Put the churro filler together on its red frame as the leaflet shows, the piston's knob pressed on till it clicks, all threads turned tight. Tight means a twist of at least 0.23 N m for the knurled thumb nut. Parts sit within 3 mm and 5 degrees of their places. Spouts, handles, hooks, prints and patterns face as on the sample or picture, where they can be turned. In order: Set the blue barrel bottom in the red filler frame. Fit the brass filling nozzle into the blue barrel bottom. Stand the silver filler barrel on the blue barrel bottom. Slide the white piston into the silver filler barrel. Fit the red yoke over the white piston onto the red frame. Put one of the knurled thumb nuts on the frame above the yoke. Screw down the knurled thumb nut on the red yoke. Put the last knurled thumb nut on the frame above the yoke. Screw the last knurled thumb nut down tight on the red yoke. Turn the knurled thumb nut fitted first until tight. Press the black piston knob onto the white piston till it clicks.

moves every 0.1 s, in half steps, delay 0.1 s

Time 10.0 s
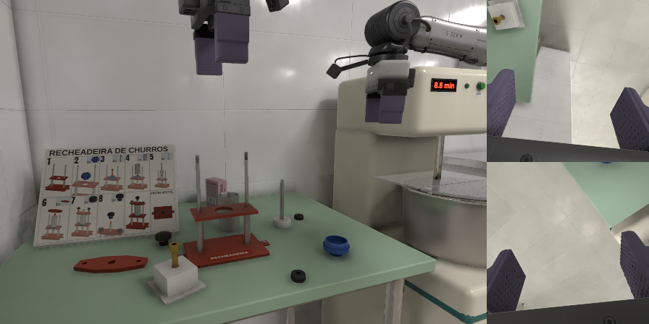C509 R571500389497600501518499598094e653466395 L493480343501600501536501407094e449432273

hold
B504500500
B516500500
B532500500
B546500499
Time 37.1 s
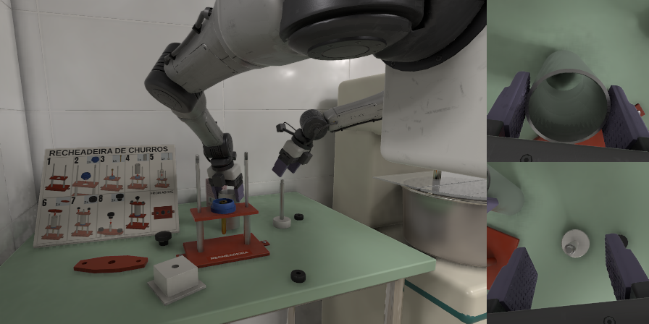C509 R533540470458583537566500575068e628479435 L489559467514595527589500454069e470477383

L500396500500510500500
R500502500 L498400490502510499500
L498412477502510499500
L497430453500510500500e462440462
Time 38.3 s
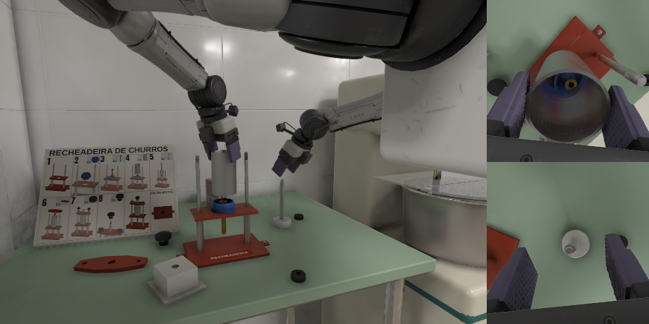C509 R532540471458583537566500575068e628479435 L488524433520595524577500436069e446446355

L498508481500502500500
L499504494
hold
hold
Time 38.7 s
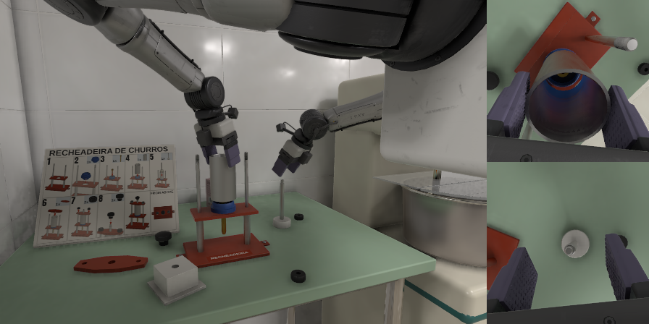C509 R533540471458583537566500575068e628479435 L487526427521595524576500435069e443446351

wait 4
L498496501
hold
hold
L498498501
L500502500e504496505
L500506500
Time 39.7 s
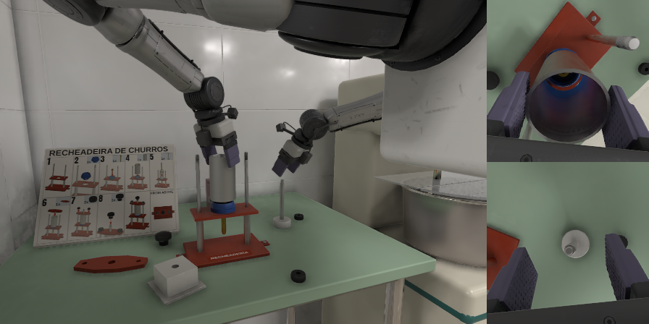C509 R532540471458583537566500575068e628479435 L487526427521595524576500435069e443446351

L500508500
L498510501
L498508501
L500508500
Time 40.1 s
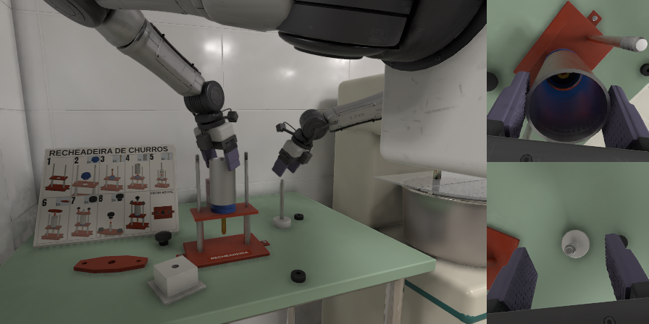C509 R532540471458583537566500575068e628479435 L487528427521595524576500435069e444447352

L500508500
L500508500
L500508500
L500506500
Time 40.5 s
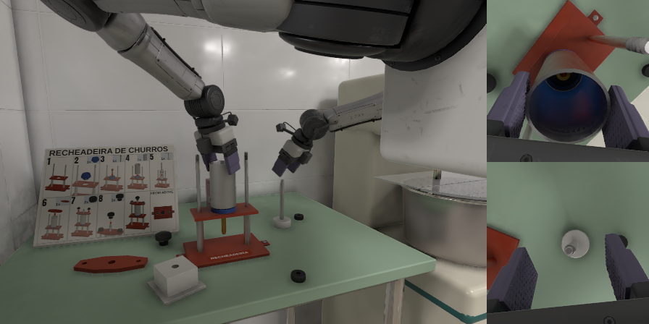C509 R532540471458583537566500575068e628479435 L487531427521595524576500435069e444448353

hold
hold
L500496500
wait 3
L500500500500500500510
L500500500500500500505
hold
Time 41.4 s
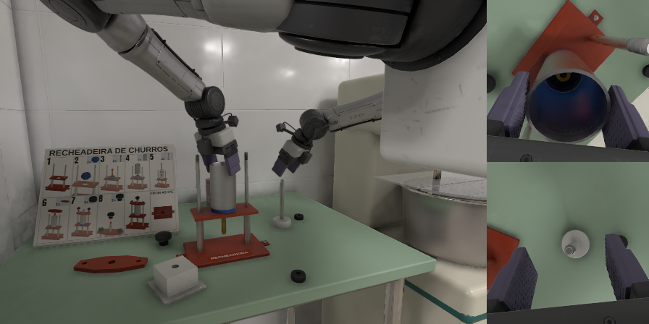C509 R532540471458583537566500575068e628479435 L487531427521595524576500435069e444448353

hold
R500504500500500500460 L497498499500500500516
R498510501500500500460 L492490491498504501500
R496520502500500500460 L480480480497508503500
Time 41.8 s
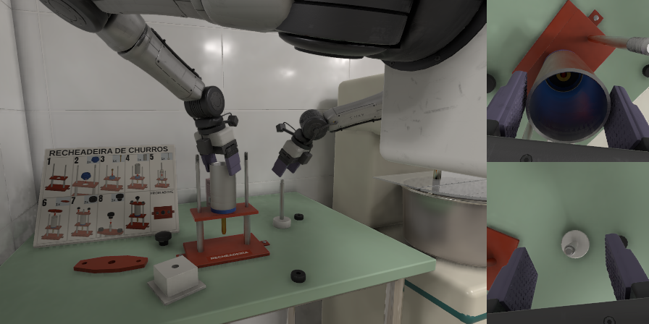C509 R532541471458583537566500575068e628479435 L487531427521595524575500434074e444448353

R493534503 L468466468497512503500e476498456
R491546504500500500461 L454462459495518504500e468508442
R489550505 L439472457493522505500e468514442
R490548507 L425494463492524508500e471524449
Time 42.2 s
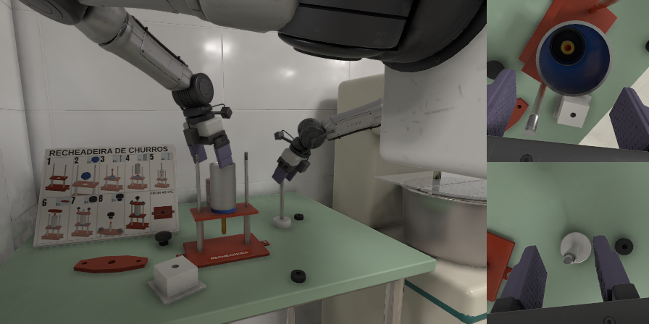C509 R531548471458583536566500576044e626483434 L479524420520596519568500427094e439448345

R492538508 L414520472492524508500e475538458
R495528504 L408538479492524508500
R500518504 L404544481495526509500
R499510503500500500480 L403544484495526509500
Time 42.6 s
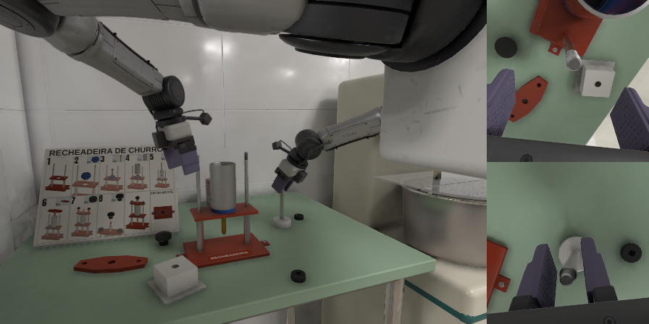C509 R529556473458583537566500575027e622489433 L461529415517598510554499416094e434455336

L401548483495524509500
L403548484496524511500
L403548484496524511500
L404548485498524510500
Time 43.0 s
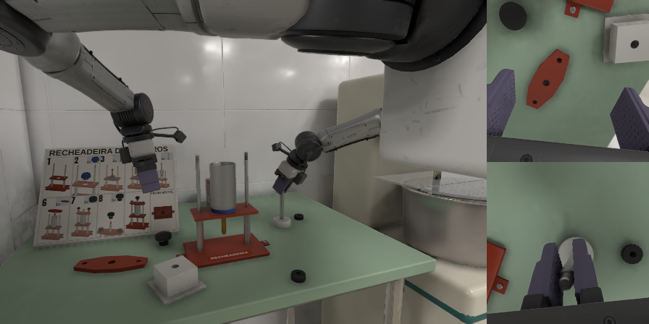C509 R529557473458583537566500575014e622489433 L441538411512599505538500407094e432461333

L407548486498524510500
L416554487498524510500
L435566491498522510500
R500494500 L456580495500518509500e509538526
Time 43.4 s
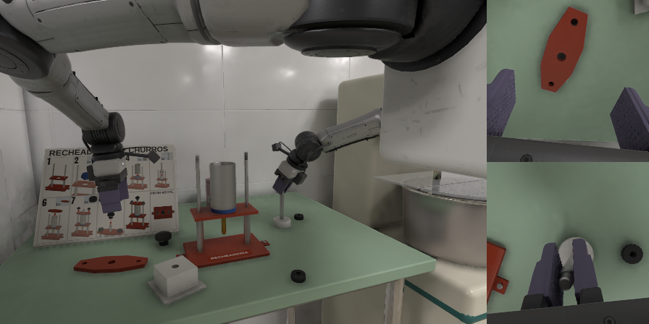C509 R529557473458583537566500575013e622489433 L422549408506600501521500402094e432468334

R501484497 L479594498499516507500e515542533
R497470488 L493600499501514506500e515548535
R494452472 L500596500500510504500
R491436454 L500578500500508504500
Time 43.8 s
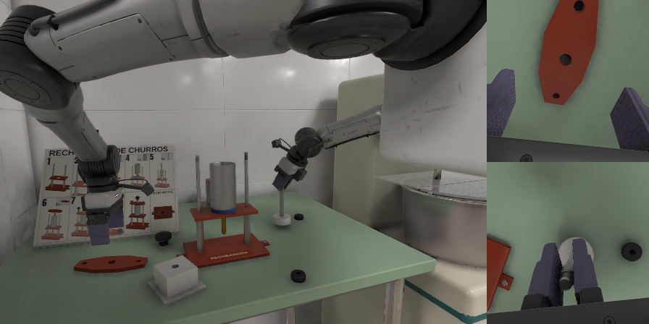C509 R529552471458583537566500575013e622488433 L417569408502600500510500401094e435477341

R485428437 L501554502502506504500
R481428423e502456505 L501532502501504502500
R480428415e495456504
R481430417e490460502 L498502501
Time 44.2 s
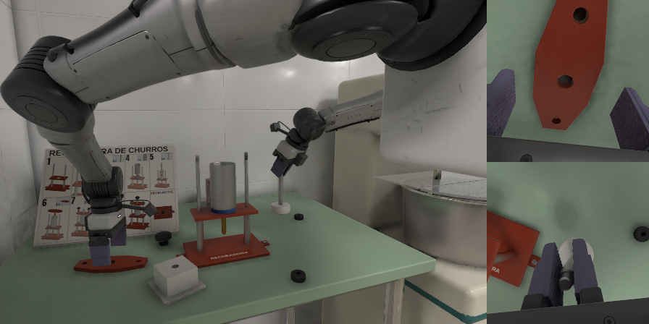C509 R526538457458583537566500575013e624480434 L418579408500600500506500400094e437485345

R481432417e487460501
R480430415e478458499
R480430415e472460497
R479428417e467456495
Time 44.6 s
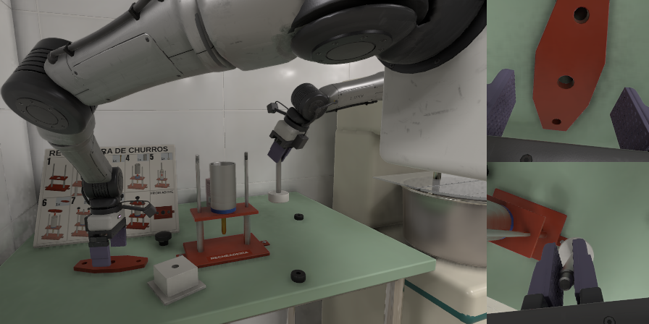C509 R522523440458583537566500575013e622471435 L417579408500600500506500400094e437486345

R479430417e466454493
R477430423
R468428433
R456426454
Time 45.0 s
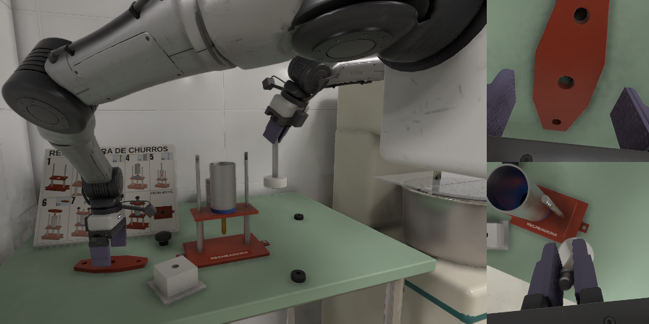C509 R518508423458583537566500575013e615462433 L418579408500600500506500400094e438485345

R440424478
R430424496 L500500500
R426424506
R425436513
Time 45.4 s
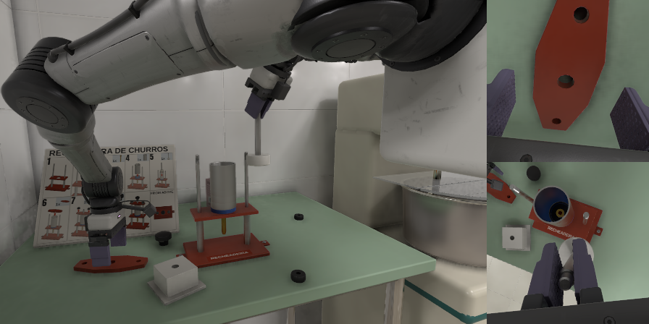C509 R505493419458583536566500575013e603454429 L418579408500600500506500400094e438485345

R426464521
R431494528
R441526535
R454542535
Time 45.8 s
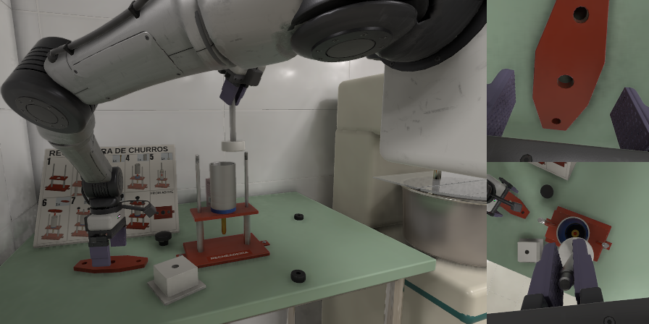C509 R490487424458583536566500575013e591451423 L417579408500600500507500400094e438485345

R470538526
R483524516
R492512508
hold
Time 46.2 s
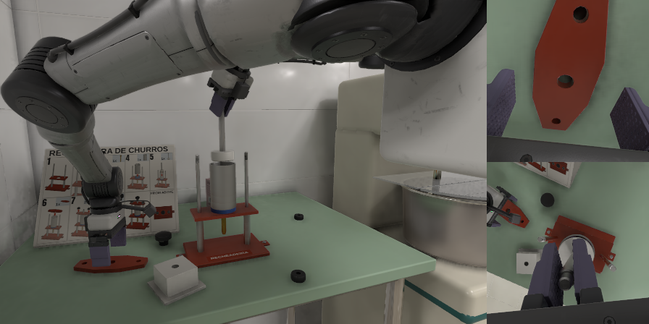C509 R484494428458583537566500575013e585456421 L417579408500600500506500400094e438485345

hold
R500502500
R500504500
R500510500
R502514499
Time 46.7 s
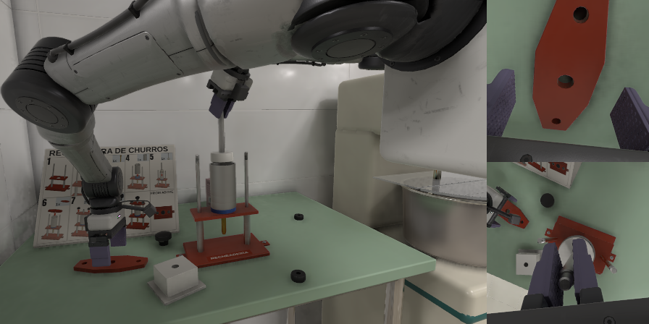C509 R484494428458583537566500575013e585457421 L417579408500600500506500400094e438485345

R502514499
R500510500
hold
hold
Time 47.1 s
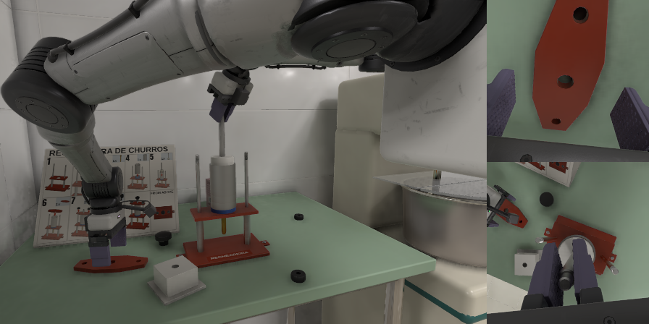C509 R484497428458583537566500575013e585458422 L418579408500600500506500400094e438485345

hold
R500514500
R500528500
R500552500
R500570500
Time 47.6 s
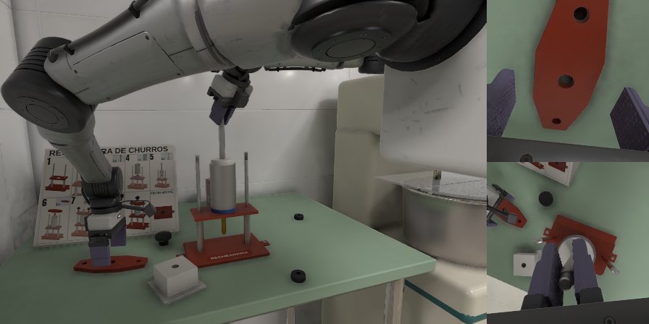C509 R484499428458583537566500575013e585459422 L417579408500600500507500400094e438485345

R500580500e496540502
R500580500e496536500
R500572500
R500558500
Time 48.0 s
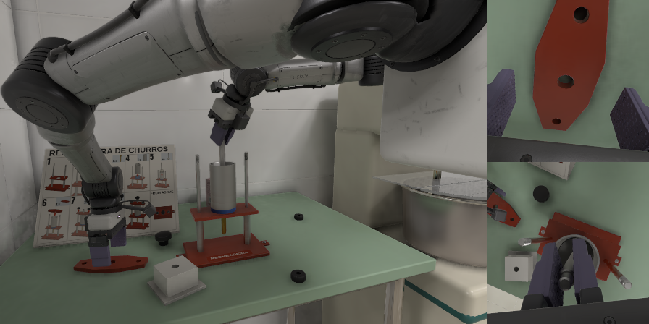C509 R484514428458583536566500575013e584466422 L418579408500600500506500400094e437485345

R500538500
R500522500
R500506500
R500502500
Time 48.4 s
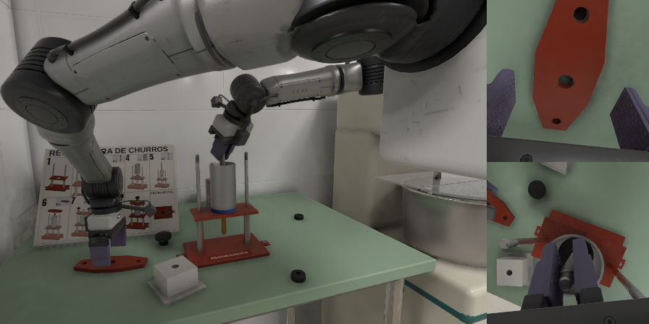C509 R484521428458583537566500575013e584471422 L418579408500600500506500400094e437485345

hold
hold
hold
R498502501500500500512
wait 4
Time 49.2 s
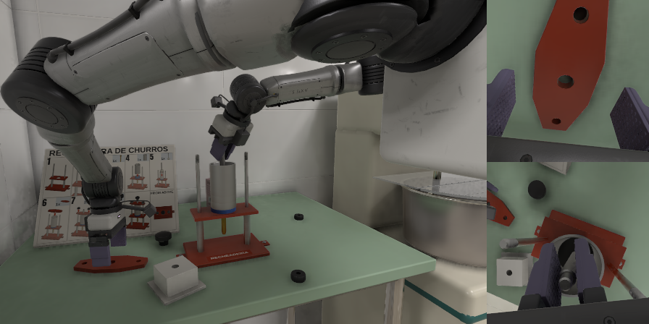C509 R484521428458583537566500575021e584471422 L417579408500600500506500400094e437485345

hold
R507498495500500500532 L500504500500500500484
R516494486 L499512503
R532486473 L499522503500502500500
